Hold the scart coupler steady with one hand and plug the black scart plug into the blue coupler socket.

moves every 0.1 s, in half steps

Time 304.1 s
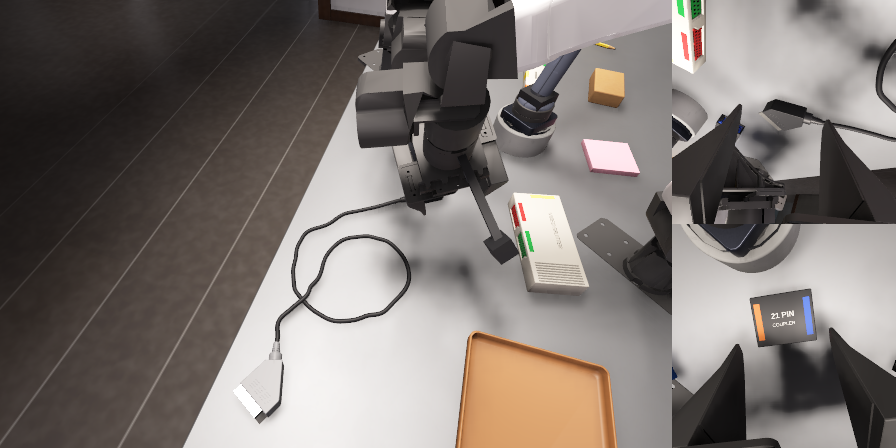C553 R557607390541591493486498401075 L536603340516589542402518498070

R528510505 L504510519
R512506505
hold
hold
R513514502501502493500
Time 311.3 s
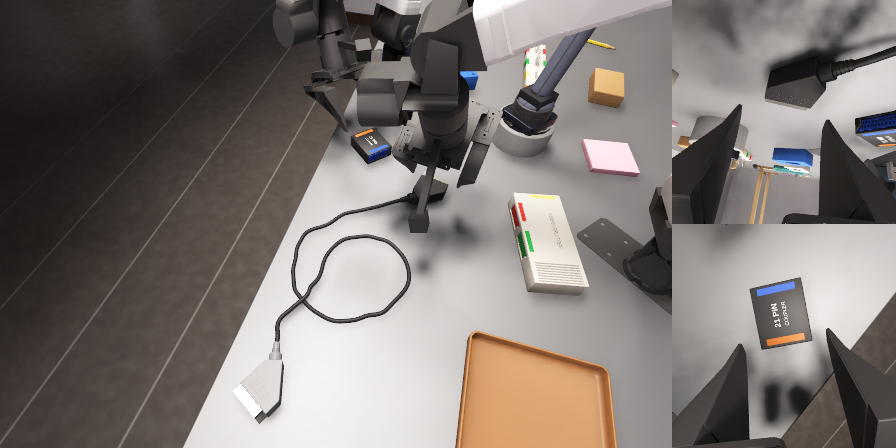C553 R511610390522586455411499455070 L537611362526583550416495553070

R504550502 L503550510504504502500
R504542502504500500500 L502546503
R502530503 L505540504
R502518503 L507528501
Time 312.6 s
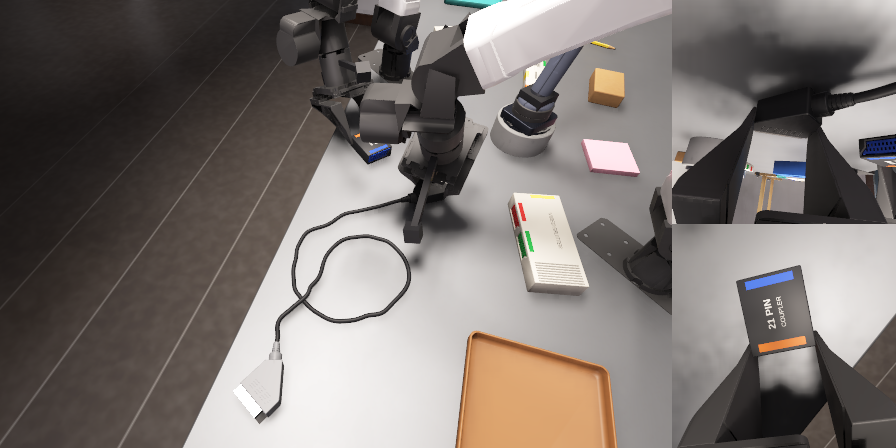C553 R511617390522587455411499455049 L537618362526583550417493555046

L494434506
L492428507
L494444506504500507500
hold
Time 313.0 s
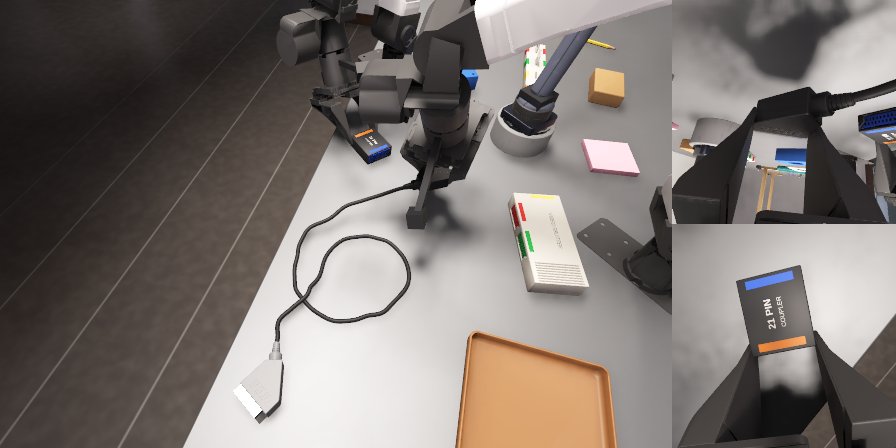C553 R511617390522587455411499455049 L537609363526583550417493555046

L496480505
hold
L496484505504498502500
L492488507504490502500
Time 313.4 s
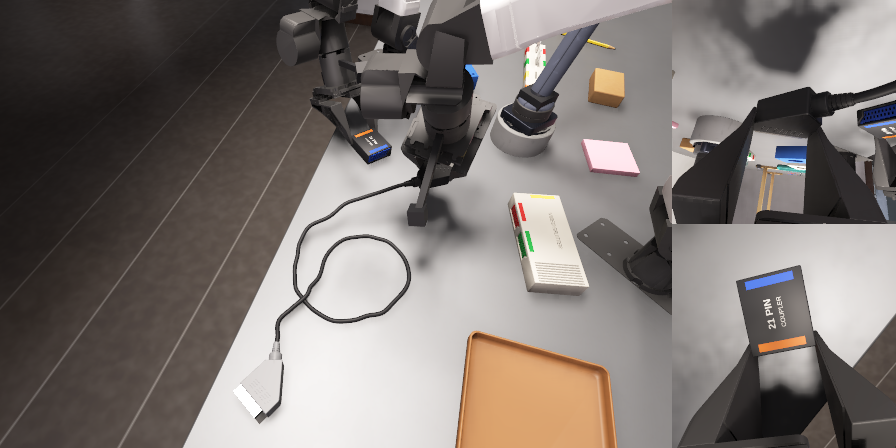C553 R511617390522587455411499455049 L537609363525583550416493554046

L486490512505478502500
L476488518505458502500
L472486523506444499500
L464490522506434499500
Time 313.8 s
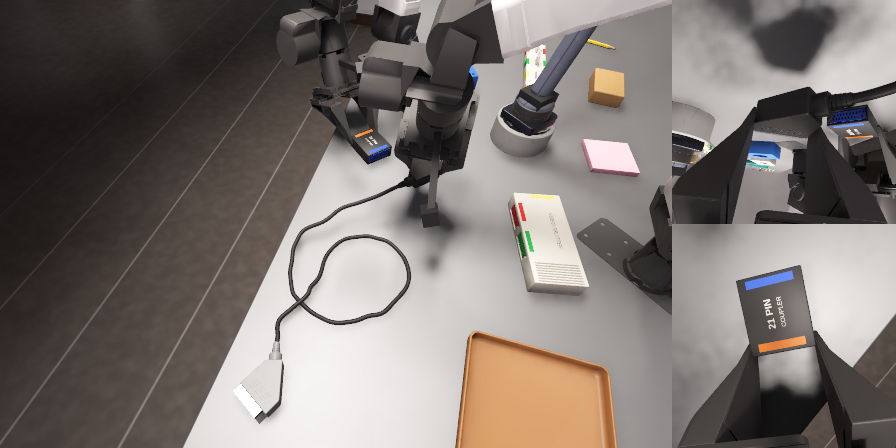C553 R511617390522587455411499455049 L531608365510582556404492529046

L460494523507428501500
L462502522507426501500
L465508520505426502500
L473516517505428502500
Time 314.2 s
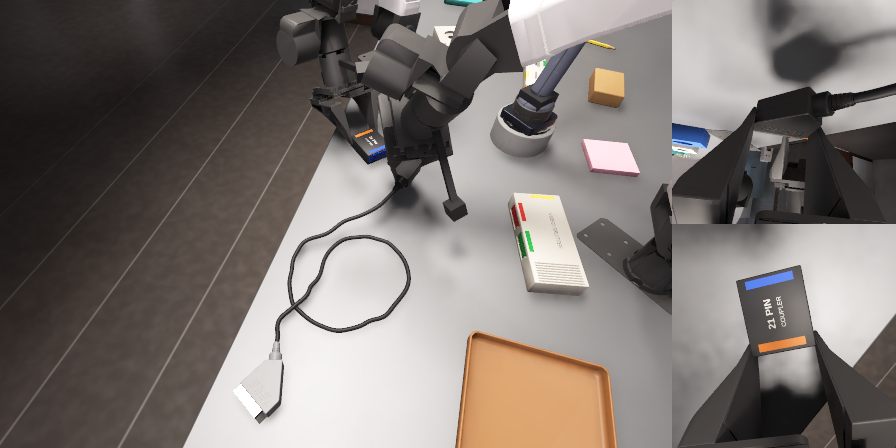C553 R511617390522587455411499455049 L525610369484580558402493482046

L480520514505434502500
L488528511503452501500
L493534508502474499500
L497526506
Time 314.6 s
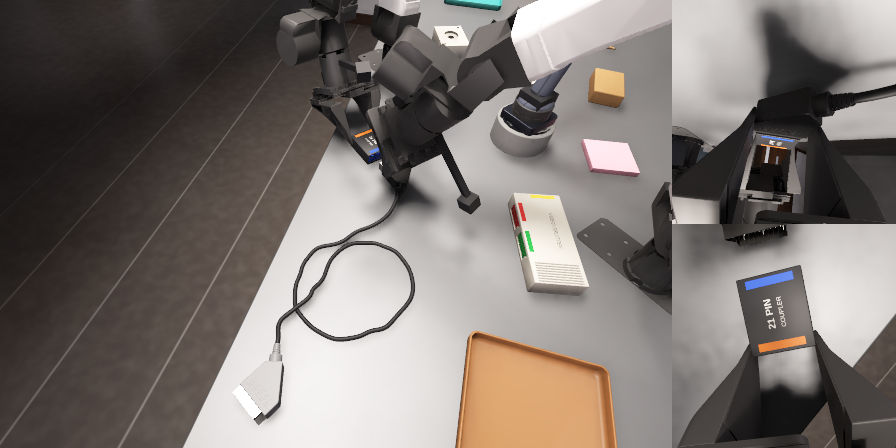C553 R511617390522587455411499455049 L522615371469579553410494457046

hold
hold
hold
R506510506504500500500 L498512505494496497500
R508516509506500499500 L493510516490496494500
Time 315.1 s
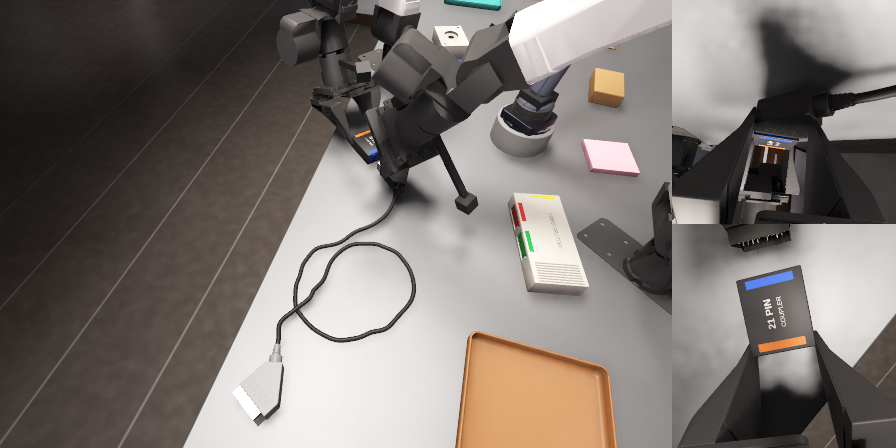C553 R511617390522587455411499455049 L522615372469579553410494456046

R506522515511500499500 L488506523487494493500
R509526520513500499500 L485500522489494497500
R509528520 L488498516
hold
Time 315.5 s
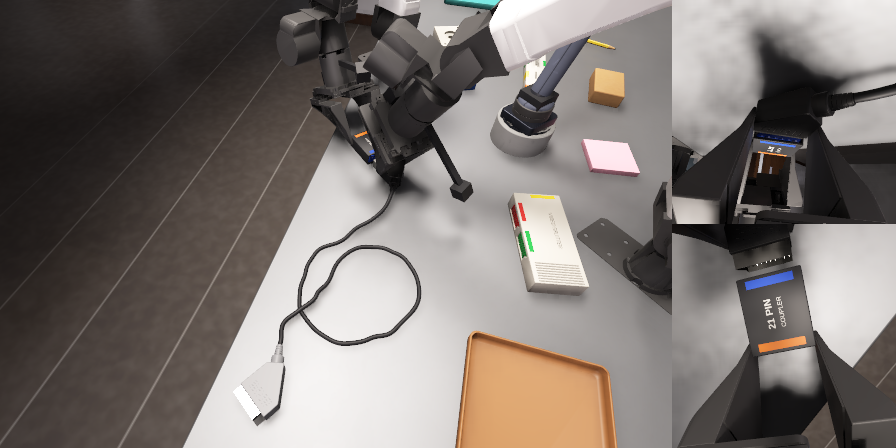C553 R511618390522587456411499455049 L520616375469583547411493455046

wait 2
R509526520515500498500
hold
L495502503498498497500
R509526520 L492504509
L487502517500498496500
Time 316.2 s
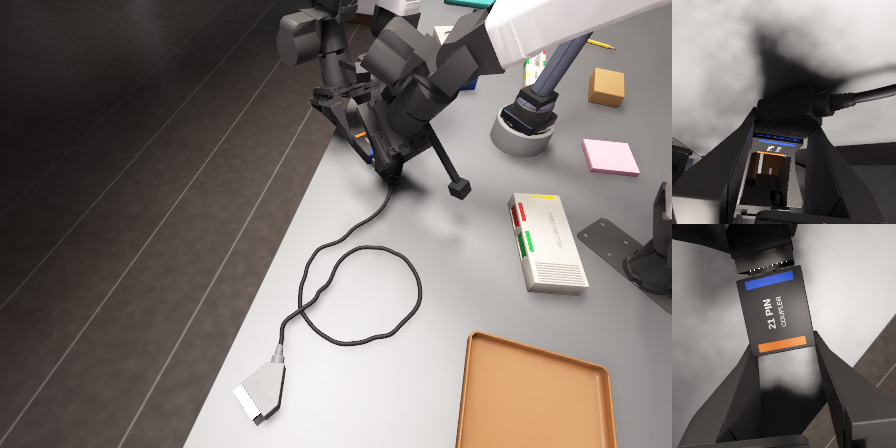C553 R511618390522587456411499455049 L520616376470583547411494455046

R510528522 L484496521503500501500
L481492520505500504500
R511530524 L477490516506502506500
L475486517508502507500
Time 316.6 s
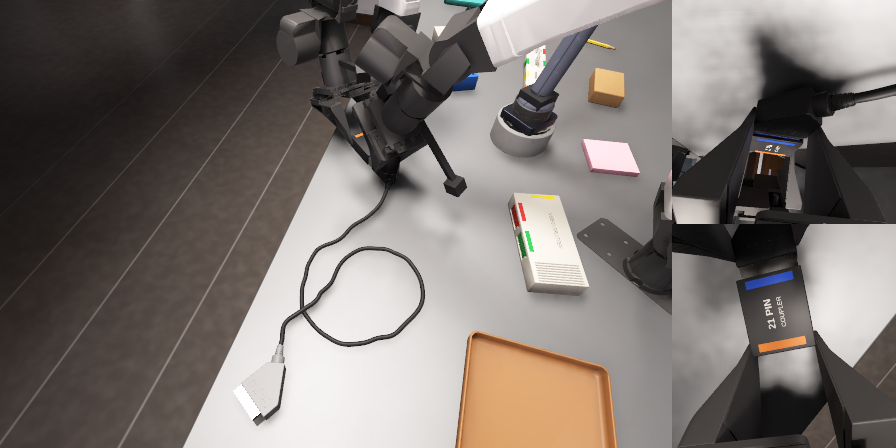C553 R511618390522587456411499455049 L519616377471583547411494455046

R511532524 L482480524509502508500
L485476531510502510500
L473478525510504510500
L468478525510506510500
L476472530511502512500
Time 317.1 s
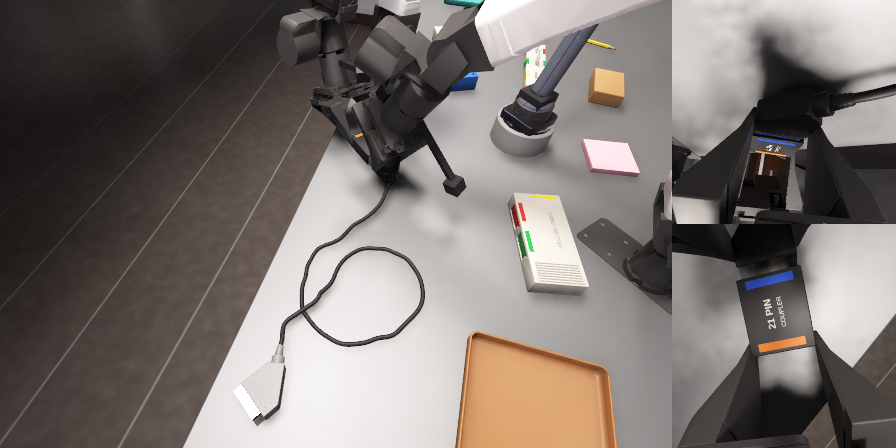C553 R511618390522587456411499455049 L518616377472584547411495455046

R513534523 L481468536513498515500
L470470528513504515500
L465470527513510515500
L471466535515504514500
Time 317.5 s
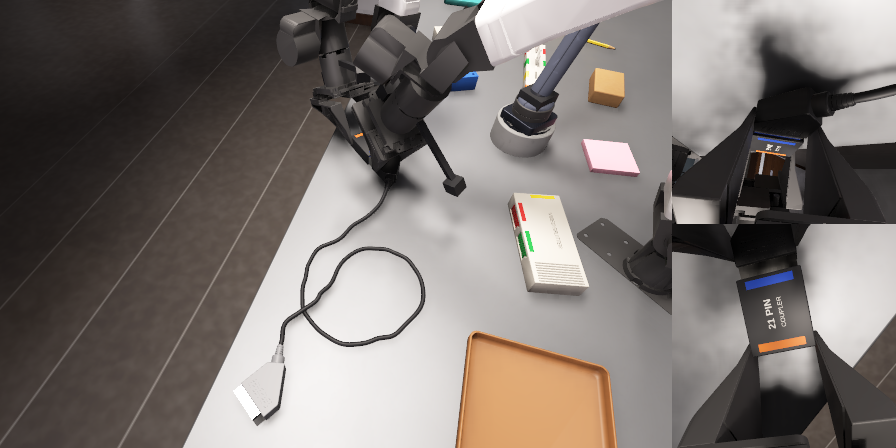C553 R511618390522587456411499455049 L518616377472583547411495455046

R511534524517498497500 L475464542516498516500
L466470538513502515500
L460474534514510517500
L465470540517504518500
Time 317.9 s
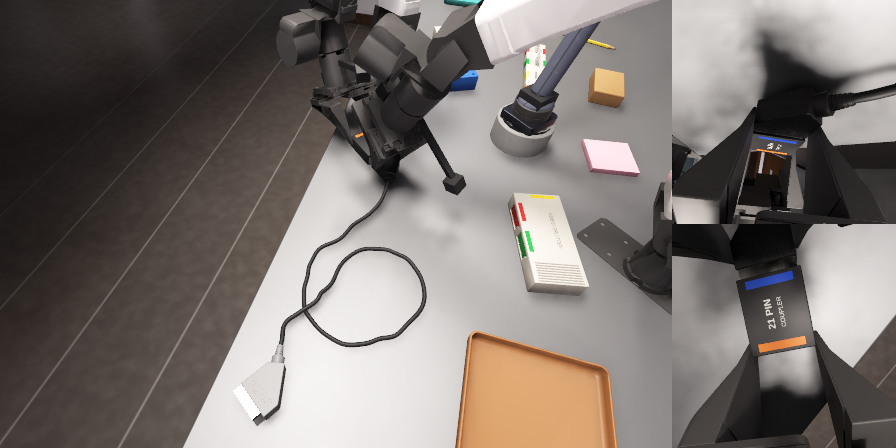C553 R511618390522587456411500455049 L518616378472583548411495456046

R514534524 L468468546518496520500
L461470545521502520500
R515534526 L457468545523512524500
L454456549530512529500
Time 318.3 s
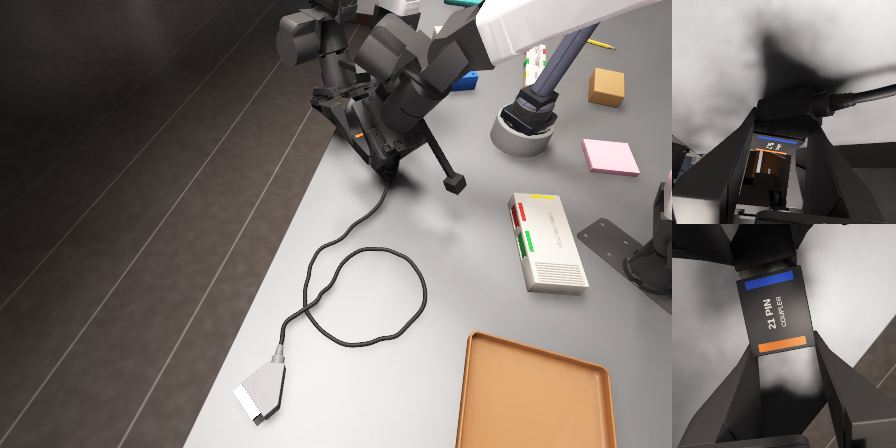C553 R511618390522587456411500455049 L518616378471583548411495455046

R517536525 L454446553534508531500
L454444553
hold
L454444553526508526500
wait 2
R523520512507494496500 L442416584536516539500
R528508500499490494500 L427390610546522550500
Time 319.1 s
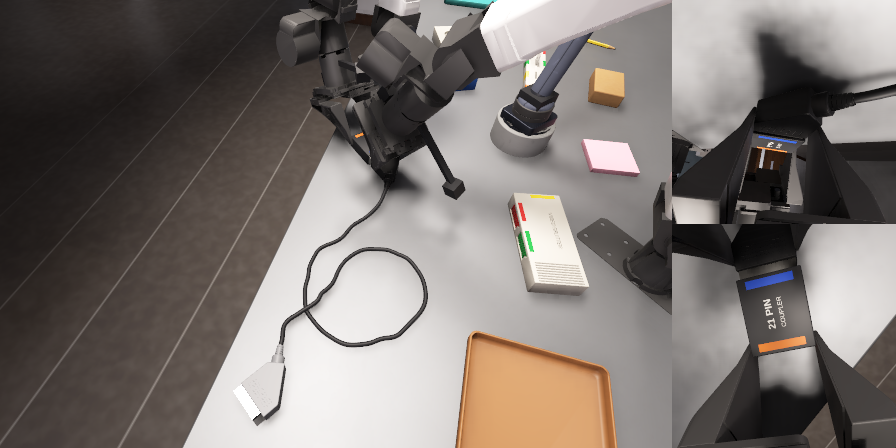C553 R511618390522587455411500455049 L518616378469580551411495455046

R524508498500500488500 L407374619553512553500
R520512498503506485500 L395362626559504556500
R529510498497492490500 L407356649561526562500
R539508496491478496500 L421354669560550569500
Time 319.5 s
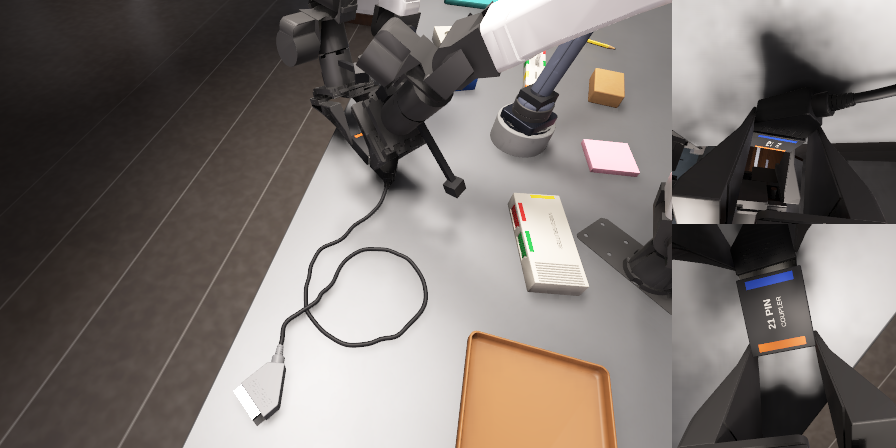C553 R511617390523586455411500455049 L517616379468579552412494453046

R529510498495490491500 L412358653560532565500
R520512498503506485500 L402362636559508556500
R529510498498494488500 L414358652561524560500
R540508498493480495500 L424356670559548568500
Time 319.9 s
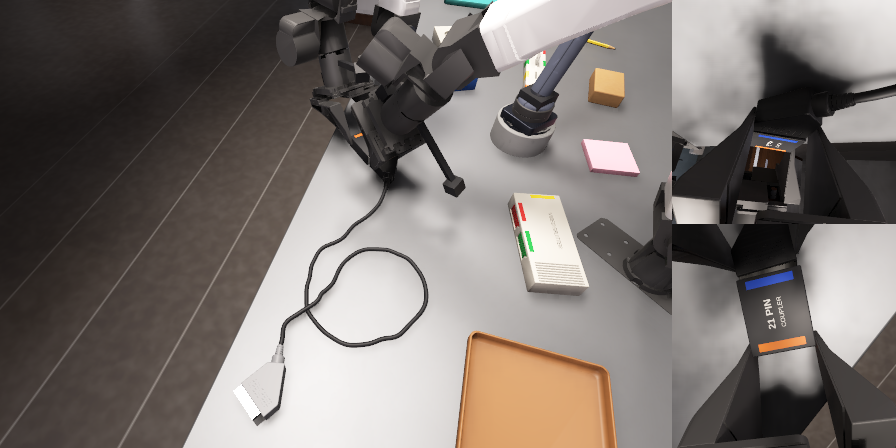C553 R511618390523586455411499454049 L517616379467579551412494453046

R531510498497492490500 L412358653559532563500
R522512499503508485500 L401362634560508553500
R530508499499496487500 L412360649560524558500
R540506498493480495500 L425356664558548566500
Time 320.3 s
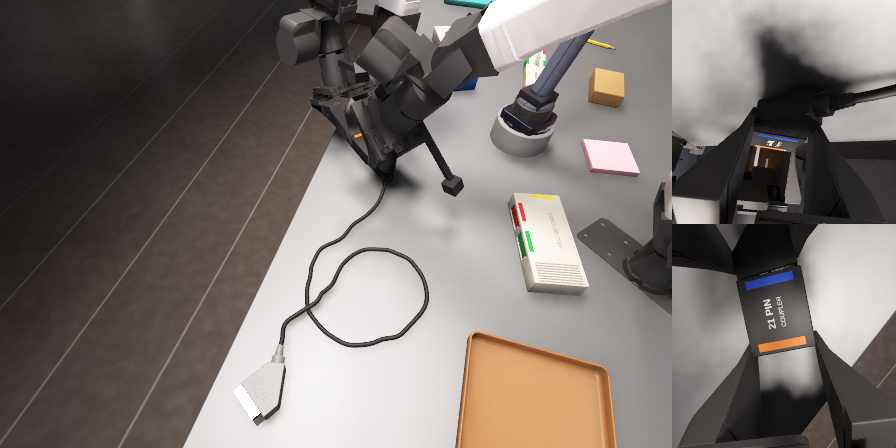C553 R511617390522586455410500456049 L517616380467579551413494452046

R531508498497490490500 L414360648558532562500
R522510499503506485500 L403364629559508552500
R530508499499496487500 L414362645559522556500
R539506496493480492500 L427358663559544563500
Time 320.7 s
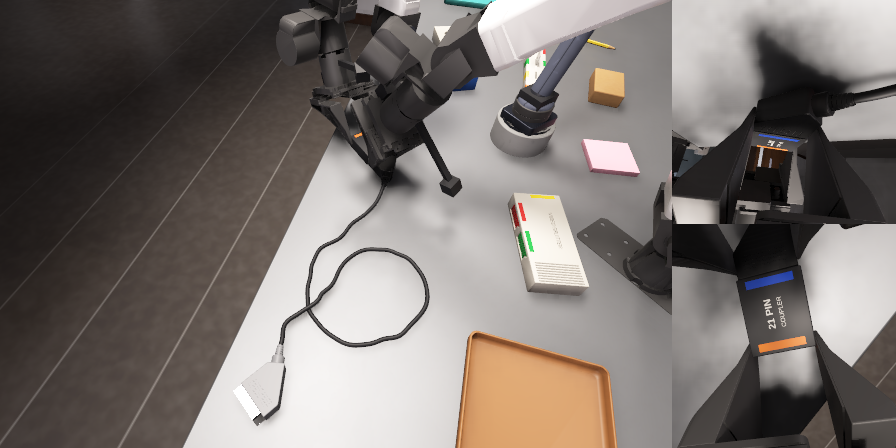C553 R511617390522586455411499455049 L517616380467579552411493455046

R530508497498492488500 L414360648559528559500
R521512497503506485500 L401364630558506550500
R529510498498496488500 L412360644558522554500
R537508497493484492500 L420356660561542562500
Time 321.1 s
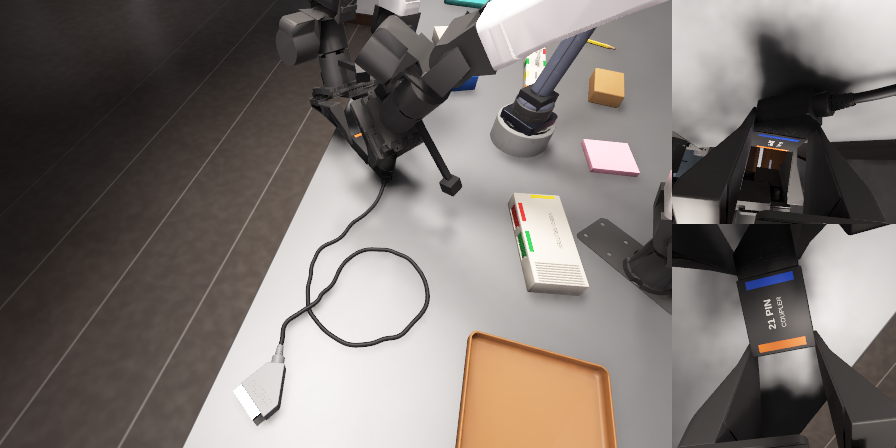C553 R511618390522586455411499454049 L517616380468579552411494454046

R532510496497492490500 L413358650560530561500
R525512495501502486500 L405362637558514554500
R529510495499496487500 L412360644559522556500
R535508496497488490500 L419358654560534561500
R532510496497492490500 L414360649559530559500
R528510496499498487500 L413368634557520555500
R521510497501498490500 L428400608544514542500
R516510500502498495500 L449438572529510527500
R508514507505500497500 L480478530510502510500
R501518513512502500500 L511512487494496494500
R498524522517504502500 L525526467485492486500
R498530529522504502500 L536534454480492481500
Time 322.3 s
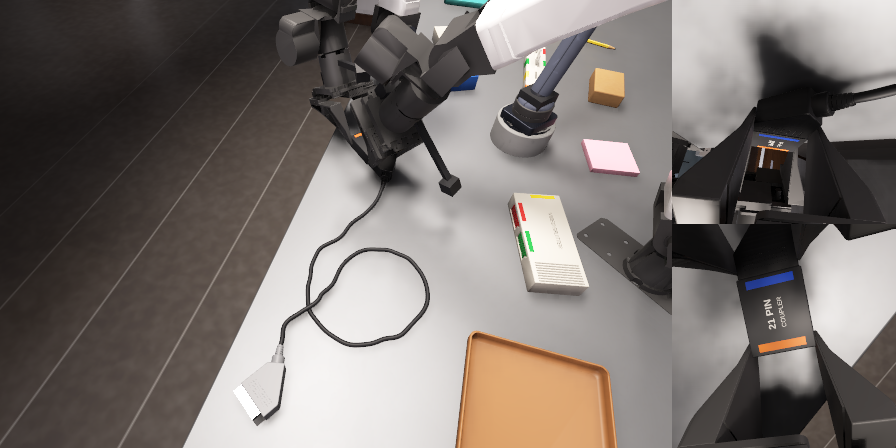C553 R511618390521587455411499455049 L517616379469581550411495454046

R501532530522504502500 L538536453479492480500
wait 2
R504518516512502500500 L517518481490494490500
R507508505503502498520 L501506502497498499523
R506506503503500498500 L498504504499498498500
hold
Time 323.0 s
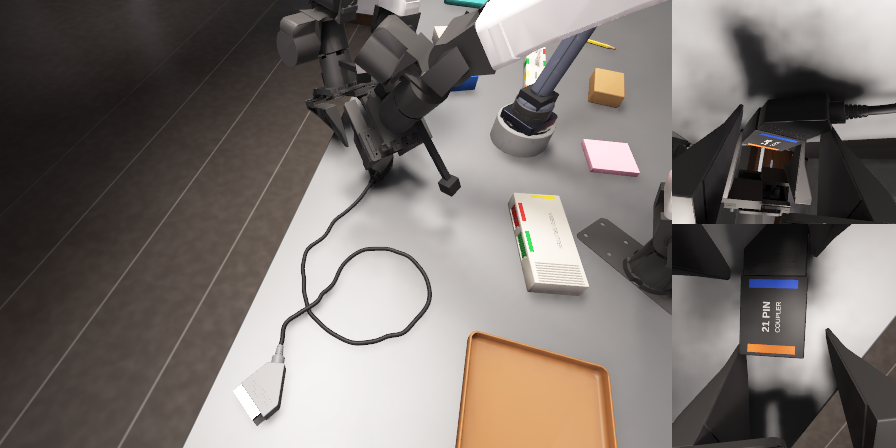C553 R511618390522587455411499454069 L517616380469580551411495454069

R502506503
R499502503503502501500 L499500498497498499500
R496484505498500501500 L499482494500498500500
R491460508497500502500 L500460488501500502500
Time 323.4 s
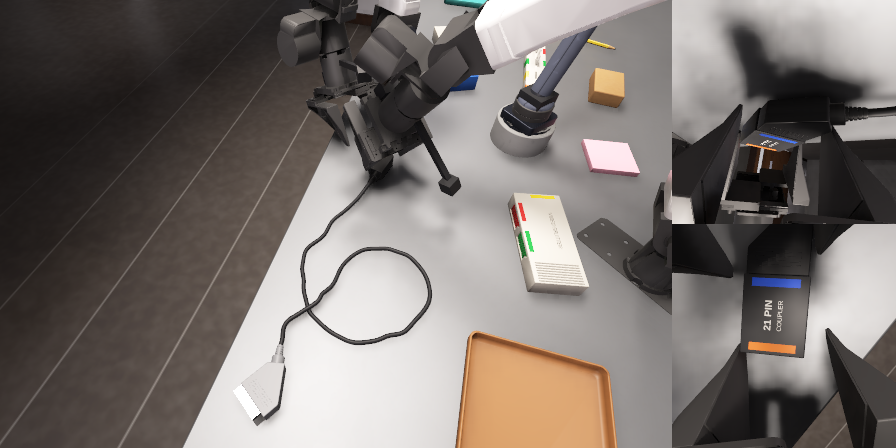C553 R511617391523587456411500454069 L517616379469581550411495454069

R484434516 L508432477502502503500
R475420528 L516412463
R469420543496500505500 L525410451504500502500
R470428552 L533422445503500501500
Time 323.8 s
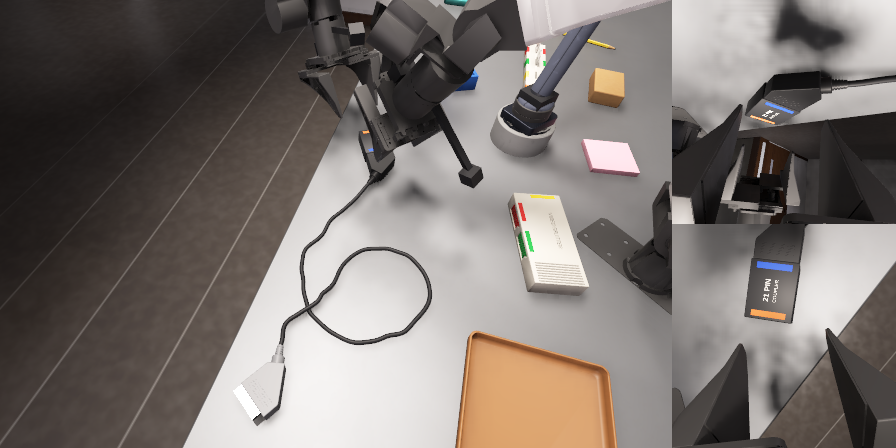C553 R507605397521587455411498454069 L521604372469581550411495454069

R474444547498500501500 L531440450
R480462534499500498500 L524458461
R488478519499500498500 L517480477
hold
